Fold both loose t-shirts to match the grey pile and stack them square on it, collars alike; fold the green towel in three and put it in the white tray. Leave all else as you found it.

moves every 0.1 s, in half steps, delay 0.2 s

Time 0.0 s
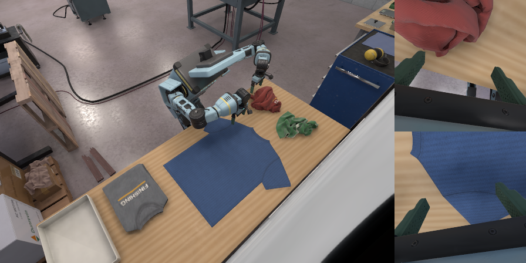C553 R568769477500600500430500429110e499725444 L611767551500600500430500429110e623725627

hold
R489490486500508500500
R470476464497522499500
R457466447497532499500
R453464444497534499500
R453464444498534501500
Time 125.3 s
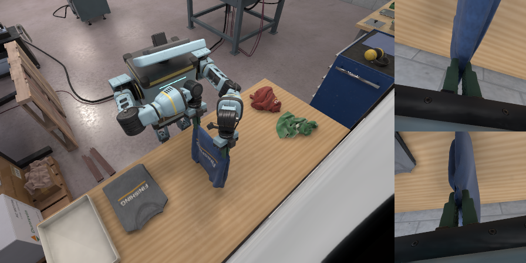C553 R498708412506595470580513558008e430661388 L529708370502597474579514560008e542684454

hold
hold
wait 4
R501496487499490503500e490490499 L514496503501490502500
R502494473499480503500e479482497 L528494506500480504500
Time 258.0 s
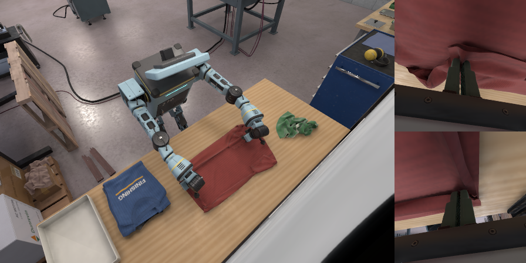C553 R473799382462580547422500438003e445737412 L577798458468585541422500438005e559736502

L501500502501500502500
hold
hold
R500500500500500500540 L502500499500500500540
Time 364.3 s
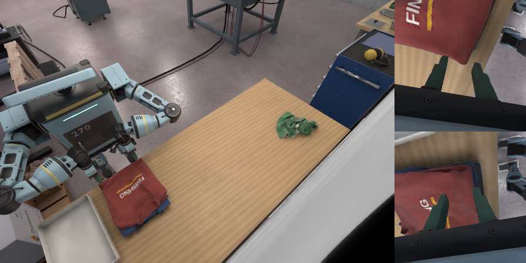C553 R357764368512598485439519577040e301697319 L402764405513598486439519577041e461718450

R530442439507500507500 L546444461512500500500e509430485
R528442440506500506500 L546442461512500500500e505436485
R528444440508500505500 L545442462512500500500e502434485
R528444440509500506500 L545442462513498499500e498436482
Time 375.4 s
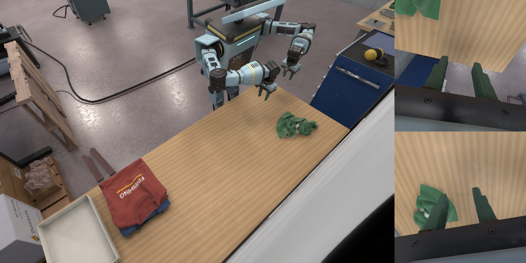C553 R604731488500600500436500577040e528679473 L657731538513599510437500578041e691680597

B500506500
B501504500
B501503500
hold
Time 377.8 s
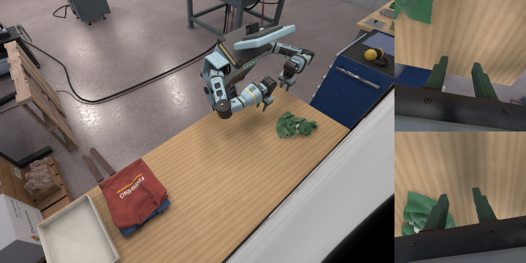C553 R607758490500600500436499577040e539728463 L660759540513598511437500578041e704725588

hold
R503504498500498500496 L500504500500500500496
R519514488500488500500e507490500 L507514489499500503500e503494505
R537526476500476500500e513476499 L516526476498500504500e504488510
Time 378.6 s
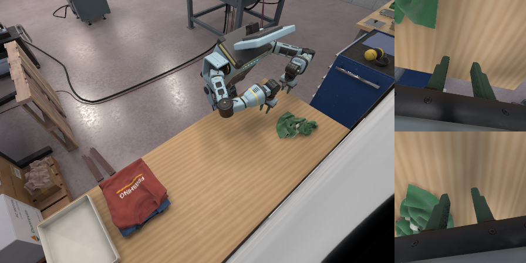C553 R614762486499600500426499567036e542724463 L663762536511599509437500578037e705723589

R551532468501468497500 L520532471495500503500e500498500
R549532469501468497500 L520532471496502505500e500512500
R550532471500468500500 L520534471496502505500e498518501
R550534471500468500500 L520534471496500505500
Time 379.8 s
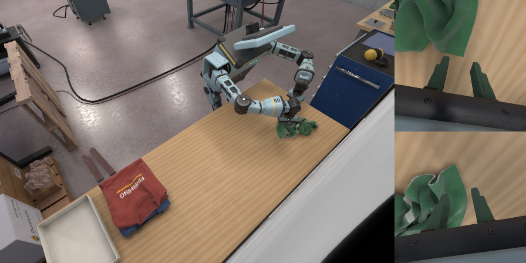C553 R646783465499600501400499501036e570728472 L675783516501600501438500578037e703729588

hold
L500500500
R500502500500500500500 L500502500
R498514501500498500500 L499512503
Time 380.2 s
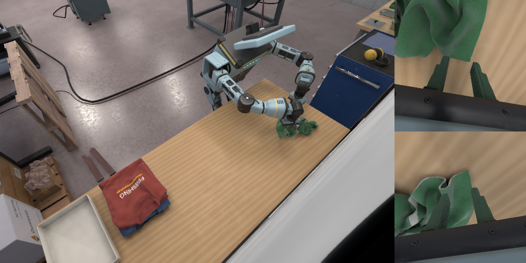C553 R649786462500600500400500493036e574728475 L677786514500600500438500578037e703730587

R494528502500496500500 L495526508500502500500
R491536501500496500500 L495534508
R494536502500496500500 L495536508
R501534502500496500500 L499534503
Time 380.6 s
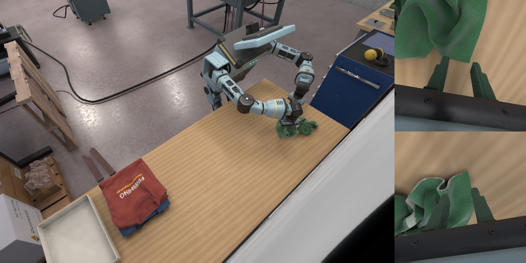C553 R649789462500600500400500491036e573730475 L676789515500600500438500578037e703732588

R508532502 L502532499
R514530503 L504532495e496508493
R513530501 L504532495
R508520502 L502518496
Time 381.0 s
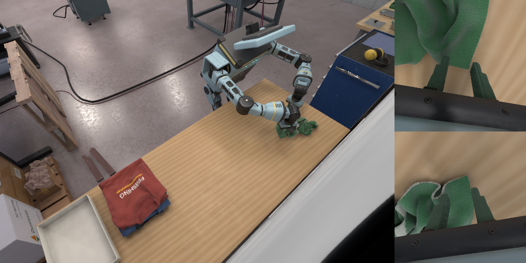C553 R649796463500600500401500489036e574733476 L676796515500600500438500579037e702735588

R503508501 L502506499
L500500500
hold
hold
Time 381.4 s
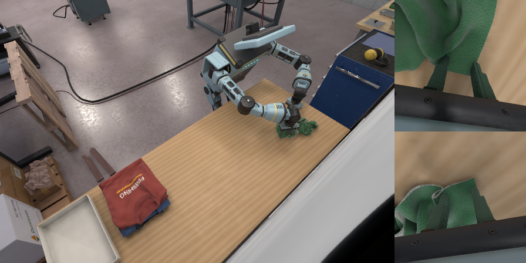C553 R651800463500600500401500489036e576735477 L677800514500600500438500579037e702737588

hold
L500502500
R500504500 L500504500
R500506500 L500506500
R500508500 L500506500
R500506500 L500508500
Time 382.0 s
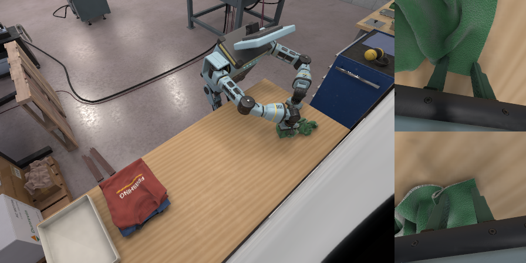C553 R651801463500600500401500489036e576736477 L677801514500600500438500579037e702737588

R500506500 L500508500
R500506500 L500508500
R500506500
hold
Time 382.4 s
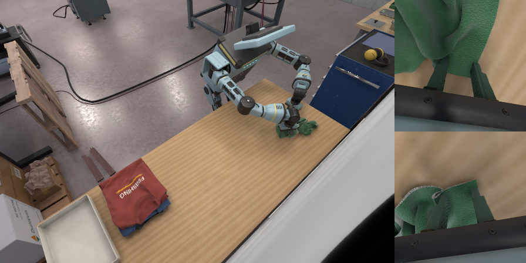C553 R651802463500600500401500489036e576736478 L677802514500600499438501579037e701737588

R500506500
hold
hold
R500506500 L501508502
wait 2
R500506500501500502490 L500506500503500501490
R500506500501500502490 L500506500503500501490
R500506500501500502490 L501508502503500501490
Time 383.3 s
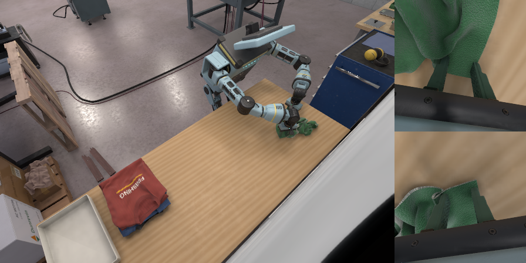C553 R651802463501600500401500489036e576737478 L677802514500600499438501579037e701738588

R497506499501500502490 L501506502500500500490
R497506499500500500490 L501506502500500500490
R497508499498500501492 L501508502500500500491
R497508499499500503492 L500508500503500501493
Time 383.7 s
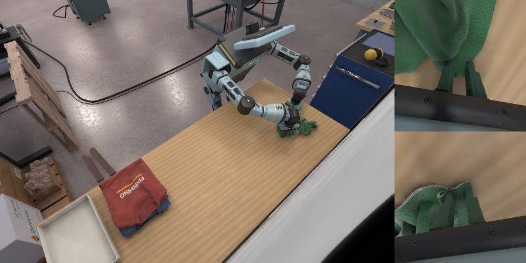C553 R651802463501600500401501489016e576737478 L677802514500600500438500579018e701738587

R497506499501500502495
L501506502
R497508499 L501506502500500500500
hold
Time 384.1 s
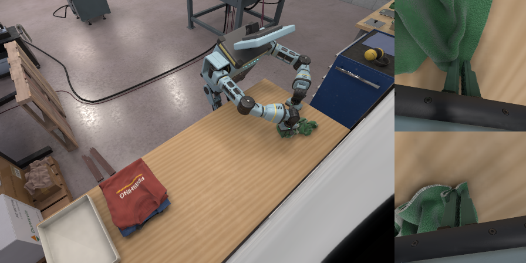C553 R651802463501600500401501488004e576737478 L677802514500600500438500579006e701738587

hold
L500508500
hold
hold
hold
hold
hold
L500506500
hold
hold
hold
L500508500
hold
hold
hold
hold
L500506500
hold
hold
L500508500
hold
hold
hold
hold
L500506500
hold
hold
L500508500
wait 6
L500506500
hold
hold
L500508500
hold
hold
hold
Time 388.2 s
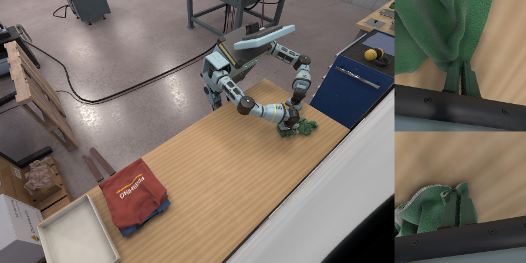C553 R651802463501600500401501488004e576737478 L677802514500600500438500579006e701738587

hold
hold
hold
L500506500
hold
hold
R497508499 L500508500
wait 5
R494488499501506502500 L503488501499500498500
R494466499500512500500 L503468501
R496452498501516497500 L504454500496500498495
R496448500501516497500 L504450500495498496500
R493446497500520496500 L510450496495496496500
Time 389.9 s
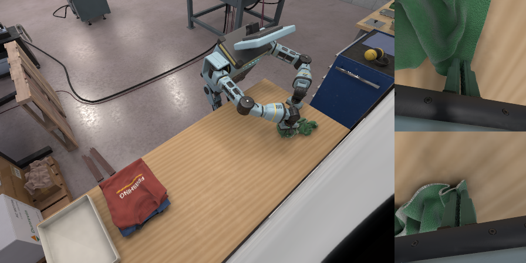C553 R650798463502600500400501494004e575735476 L677797514501600499438501579005e702736588

R493442493498524494500 L516444488494496494500
R493444493499526491500 L518444487494496494500
R493444493498526489500 L519442488494494494500
R493444493497526492500 L518444491494494494500
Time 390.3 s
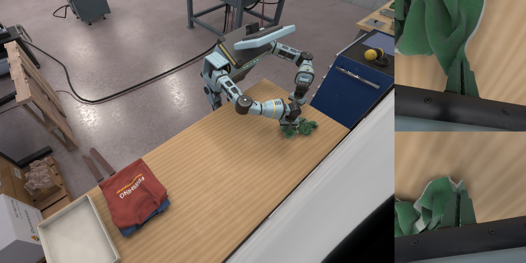C553 R649786462505600499401505510004e571730473 L680786513505600494436507577003e703731589

R493442493497528492500 L519442488493494493500e504464500
R493442493499526491500 L519444488493494493500
R493442493498526489500 L519442488493496493500
R495442492496526490500 L519442488494496494500
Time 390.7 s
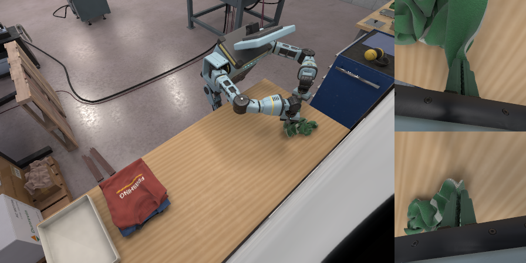C553 R648774460512599495405513529004e565725470 L684774511510599490434514573003e704725589

R495444492497526492500 L520442487493494493500
R497442495496524490500 L518442487493498493500
R497440499494520490500 L516440488490502492500
R500438500492518491500 L516438488490504492500
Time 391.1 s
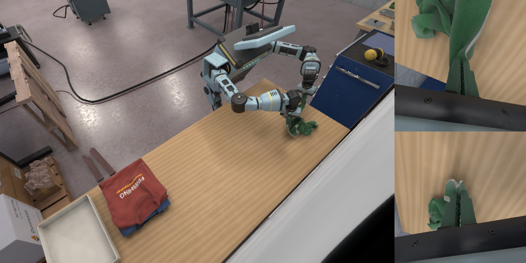C553 R646761459517598490413520546004e561720468 L688761508515598485432521570003e705719589

R503438501492520491500 L516438488490504492500
R503440501492520491500 L516438488489504490500e498466501
R500440500492518491500 L516440488491506489500e499466506
R500438500491518489500 L516438488492506491500e497468502
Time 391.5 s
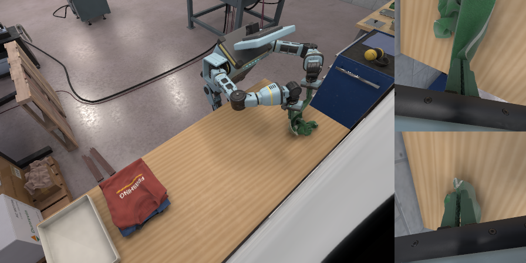C553 R647748459522596482422529556004e560714467 L691748505520596478435530570003e705713589

R500438500491520489500 L515438486490504492500
R500440500492520491500 L516440488490504492500
R501440502492518491500 L516440488490504492500
R501438502492518491500 L516438488490504492500
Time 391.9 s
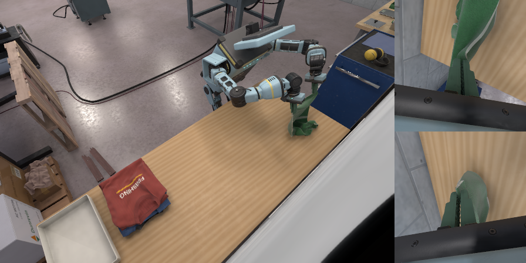C553 R646734459526593472433538564004e559707468 L694734502525592470440539570003e704706589

R500438500491518489500 L516436488489504490500
R502436496489510490500 L511436488488504489500
R507430493486504490500 L510430489487502487500
R509428492485502488500 L508428490488500489500e492466505
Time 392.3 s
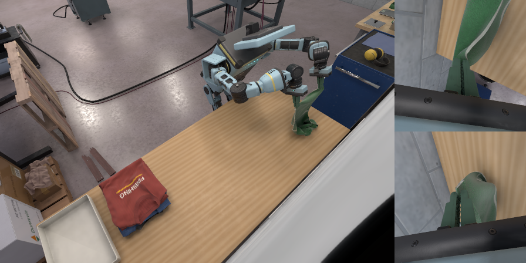C553 R647721459528588463445547569004e560701469 L697721500529588463445547569003e703701589

R508428490485500488500 L508428490486500490500e490464504
R508428490485500488500 L508428490485500488500e490466504
R508428490485500488500 L508428490485500488500
R511428491485500488500 L508428490485500488500
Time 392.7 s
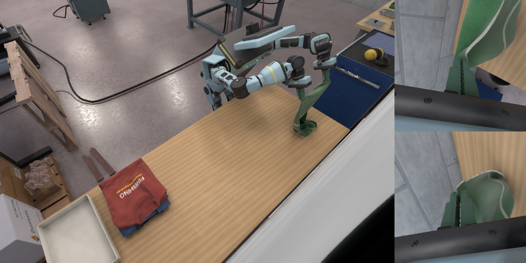C553 R648706457535582454449558564004e560694471 L699705498536581454450558564003e701694590

R510428489486500490500 L508430490485500488500
R508428490485500488500 L508428490485500488500
R506428491485500488500 L506428491486500490500
R509428492485498488500 L506426491486500490500
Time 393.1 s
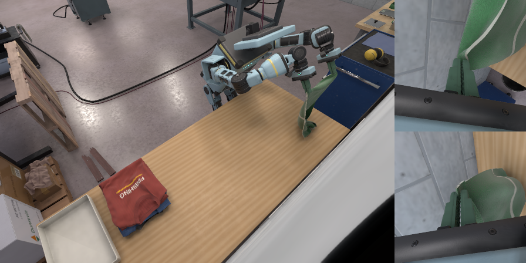C553 R650690455541574446454567558004e561687474 L701690496542573446455569557003e699688590

R509428492485500488500 L508428490487500487500
R509428492485500488500 L508428490485500488500
R508426490485500488500 L506426491485500488500e482468502
R506428491485500488500 L507428493485500488500
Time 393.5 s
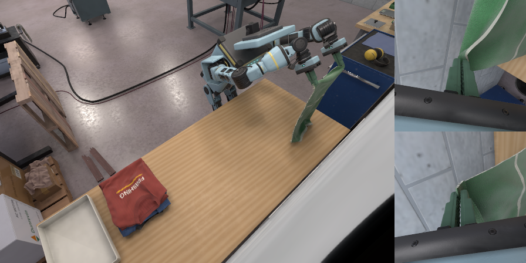C553 R652674453547564439460577550004e562681478 L702674494548564440461577550003e696683589

R507434493486500490500 L507432493486500490500
R504456495491500494500 L504456495491500494500
hold
R501500497499500498500
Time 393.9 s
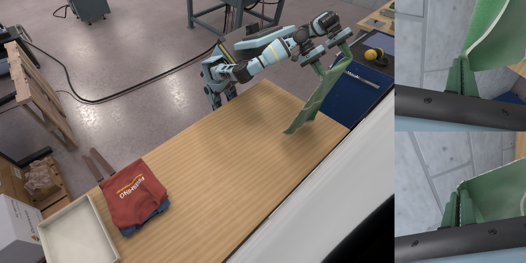C553 R653660451551554433466584542004e563675482 L703660492552554434467584542003e692677589

hold
R500500500
hold
hold
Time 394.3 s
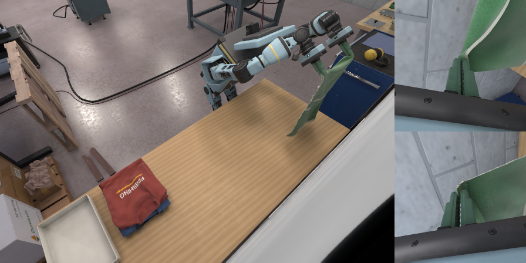C553 R654659451552554433466584542004e563674482 L703659492552553433467585542003e691676589

hold
hold
hold
hold
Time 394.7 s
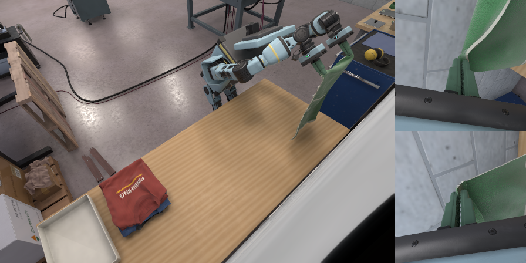C553 R654659451552554433466584542004e563674482 L703659492552553433467585542003e691676589

hold
hold
hold
hold
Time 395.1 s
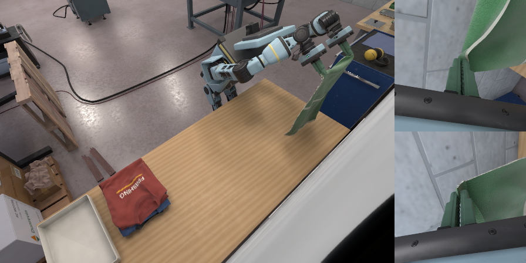C553 R654659451552554433466584542004e563674482 L703659492552553433467585542003e691676589

hold
hold
hold
hold
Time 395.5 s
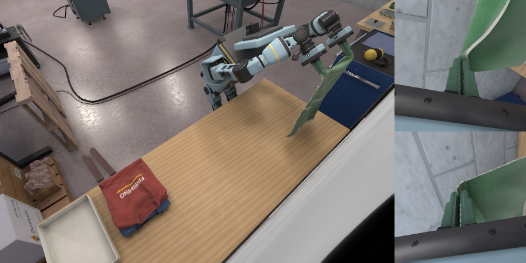C553 R654659451552554433466584542004e563674482 L703659492552553433467585542003e691676589

hold
hold
hold
hold
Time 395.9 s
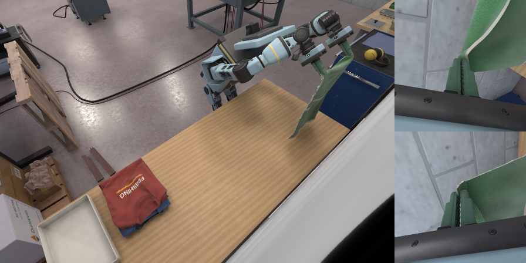C553 R654659451552554433466584542004e563674482 L703659492552553433467585542003e691676589

hold
hold
hold
hold
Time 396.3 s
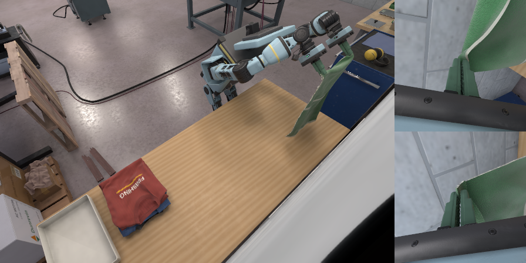C553 R654659451552554433466584542004e563674482 L703659492552553433467585542003e691676589

hold
hold
hold
hold
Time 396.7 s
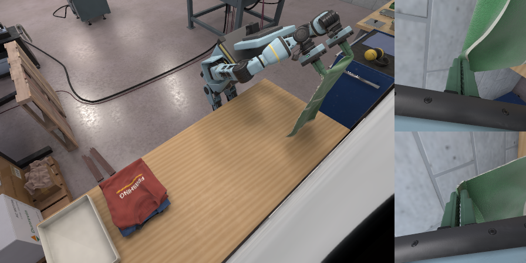C553 R654659451552554433466584542004e563674482 L703659492552553433467585542003e691676589

hold
hold
hold
hold
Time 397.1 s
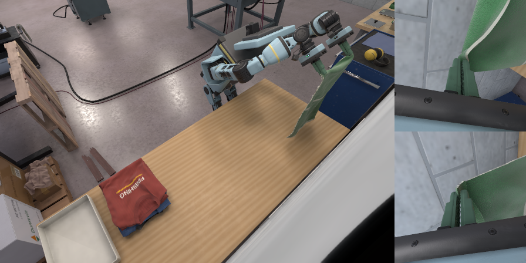C553 R654659451552554433466584542004e563674482 L703659492552553433467585542003e691676589

hold
hold
hold
hold
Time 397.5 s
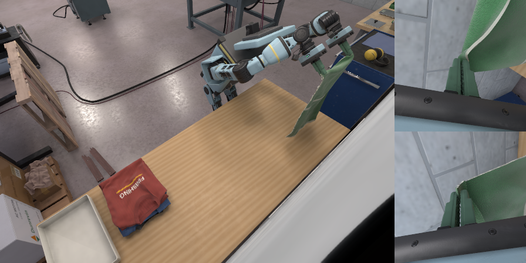C553 R654659451552554433466584542004e563674482 L703659492552553433467585542003e691676589

R513502483 L515504483
R524506463502500499500 L531506466
R530510455 L539510457502498499500
R530508455 L539510457502498499500
R528506459 L535508459500500500500
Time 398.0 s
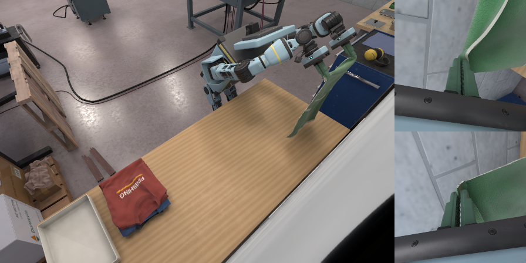C553 R657660446552554434466584543004e565675483 L707660487552554434467584542003e690676586

R527508464502498499500 L533508463500500500500
R514518481503498501500 L517518482501500502500
R499530498504500502500 L500530500504500502500
R489534509504502502500 L493536511505500504500
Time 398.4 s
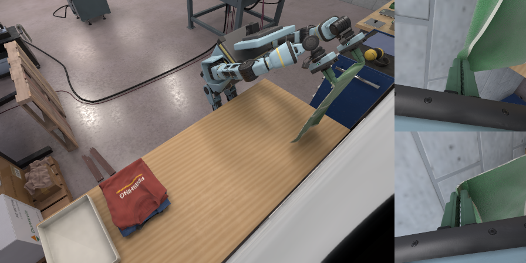C553 R663662438552555435466583544004e572676486 L715662479552555435466584543003e685677578

R487532513505500504500 L490536514506500506500
R482530521506500506500 L485530521506500506500e519502519
R477526527506500506500 L478526528508500505500
R473524532507500507500 L474522533508498505500
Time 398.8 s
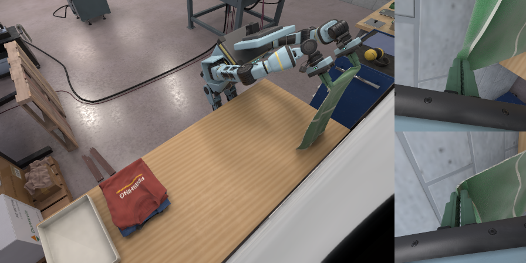C553 R661669440550559437464581546004e570679483 L713669481550559437463581546003e688680579

R473526532509500506500 L474524533507500507500
R474526533509500506500 L474526533507500507500
R472528534509500506500 L472528534509500506500
R470528535509500506500 L470528535509500506500
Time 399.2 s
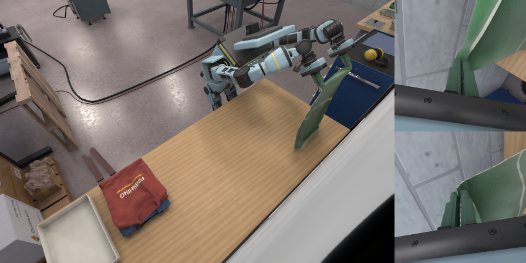C553 R655675446548564440461577550004e565681479 L708675488548564440460577550003e692681584

R469528536507500507500 L471528537509500506500
R470532535508500509500 L472532534509500506500
R474538533510500508500 L474538533509500506500
R474542530510502508500 L473542532510500508500
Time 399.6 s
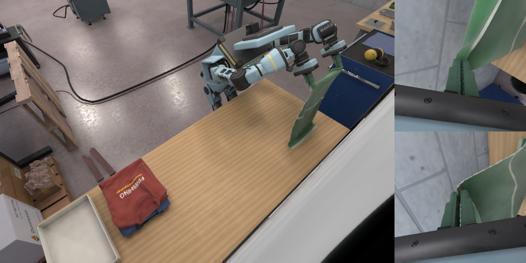C553 R649681454545569443457573554004e560683476 L701681496545569444457572554003e696684589

R474540530510502508500 L473540532510500508500
R473540532510500508500 L474538533510500508500
R473540532510500508500 L474540533510500508500e510506515
R474540533511500510500e484504494 L475542532510500508500
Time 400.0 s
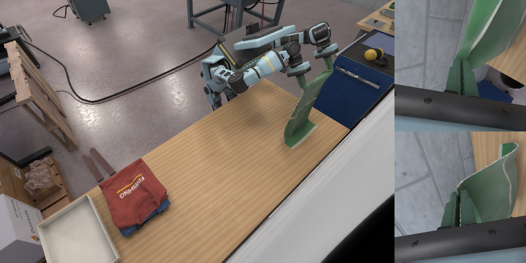C553 R644690461541575448454566559004e557686473 L696690503541575448454566559003e699687592

R474540533511500510500e478496495 L475540532510498508500
R474538533510500508500e478496495 L474540533511500510500
R473538529509500506500e482500495 L474536530510500508500
R483524518506500506500e489498498 L483524518
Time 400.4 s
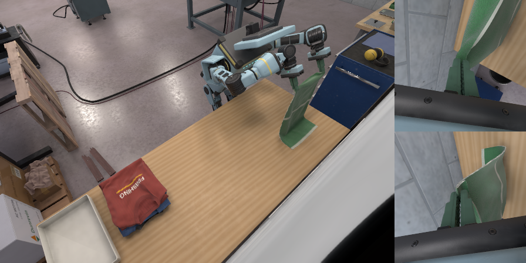C553 R638698469537581454450559563004e553687472 L690698510537580454450559563003e702689596

hold
hold
L503500501
R500500500 L501500502503500501500
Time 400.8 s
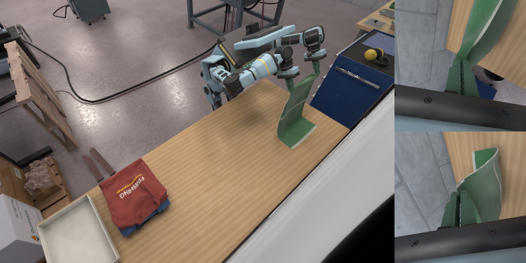C553 R635702472534583456448556565004e550687471 L687703513535583456448556565003e703691597

R494510509504500502500 L494510509504500502500
R483526522509500506500 L483524522509500506500
R476538529510500508500e487506494 L477536531510500508500e506498520
R474540533510500508500e480496498 L474540533510500508500e508496523
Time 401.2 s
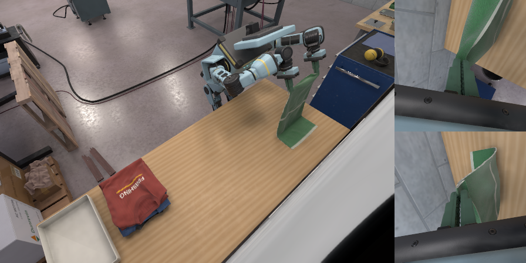C553 R634704473533584458448554566004e550687471 L686704514534584458448554566003e703691597

R472540534510500508500e482496497 L472540534510500508500e506504517
R471538533510500508500 L472538534511500510500
R473540532510500508500 L474540533511500510500
R474542533511500510500 L474542533510500508500
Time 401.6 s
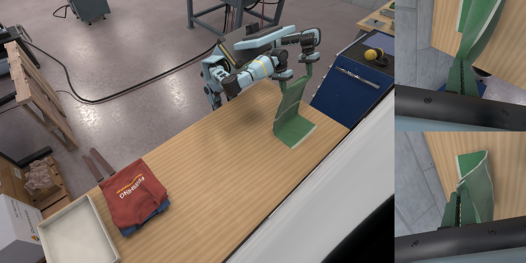C553 R629713480529589464445546569004e547687470 L681713522529589464445546570003e705692601

R474542533511500510500 L474542533510500508500
R474542533511500510500 L472542534513500509500
R473542532511500510500 L473542532513500509500
R473542532511500510500 L473542532511500510500
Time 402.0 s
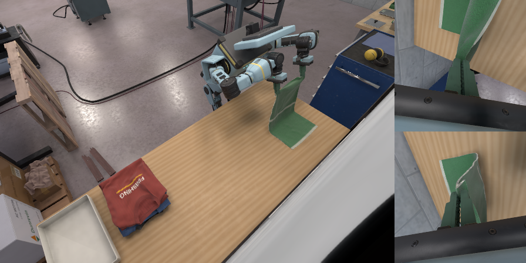C553 R623722487523593470443538573004e545690468 L675722529523593471442538573003e707695603

R473542532511500507500 L474542533511500510500
R474542533513500509500 L474542533511500510500e506514510
R474542533511500510500 L474542533510500508500e504514507
R472542534511500510500 L474542533511500507500e506516506
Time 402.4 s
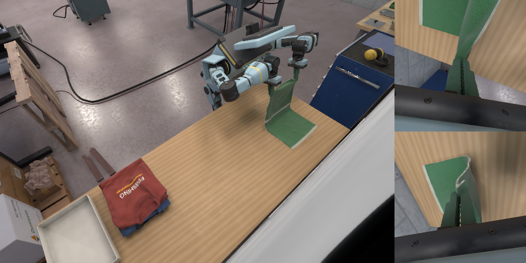C553 R617731495518596478441528575004e544695467 L670731536517596478440528575003e708699605

R474542533511500510500 L474542533511500510500e503516505
R473542532511500510500 L473540532511500510500
R473542532511500510500 L474542533511500510500
R473540532510500508500e495514496 L472540534513500509500
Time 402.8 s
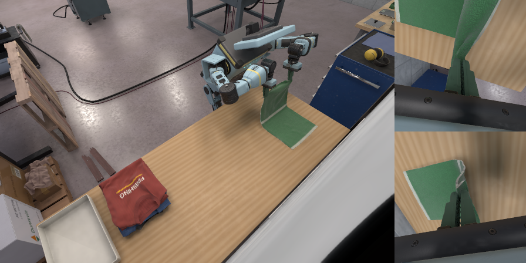C553 R612740502511598486439518577004e544698466 L664740543511598486439518577003e709703606

R474542533510500508500 L472542534511500507500
R474540533510500508500 L473540532510500508500
R474542533513500509500 L474540533511500510500
R474542533513500509500 L474542533511500510500
